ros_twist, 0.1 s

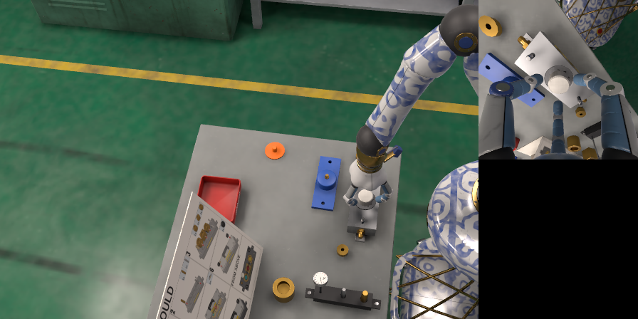R 382 -18 77, -1 0 -100, -28 96 0, 55, tips 0 -36 146, 31 18 147, -31 18 146. Base. Camera 417 793 1558, 17 -50 -85, -98 -19 -9

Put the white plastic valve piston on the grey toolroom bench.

twist: {linear: {x: 0.004, y: -0.004, z: -0.051}, angular: {x: 0.00, y: 0.00, z: 0.00}}
gripper: {position: 0.048}
thumb: {thumb_x: 0.000, thumb_y: 0.019, thumb_z: 0.000}
index: {index_x: -0.032, index_y: -0.023, index_z: -0.010}
middle: {middle_x: 0.035, middle_y: -0.023, middle_z: -0.010}
cmd_vel: {linear: {x: 0.000, y: 0.000}, angular: {z: 0.00}}
